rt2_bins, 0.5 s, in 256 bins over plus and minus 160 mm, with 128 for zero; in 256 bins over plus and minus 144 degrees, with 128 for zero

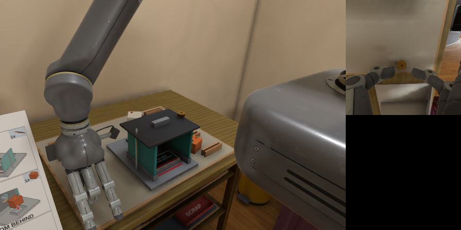R 492 239 46, -4 0 -100, -100 -1 4, 35, tips 0 -30 158, 30 124 157, 0 28 160, -30 123 158. Base. Camera 19 363 504, 69 -57 -45, -61 -79 7

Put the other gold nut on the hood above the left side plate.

0 129 128 116 128 128 128 197 128 128 128 128 128 128 128 128 128 128 128 128 128 128 128
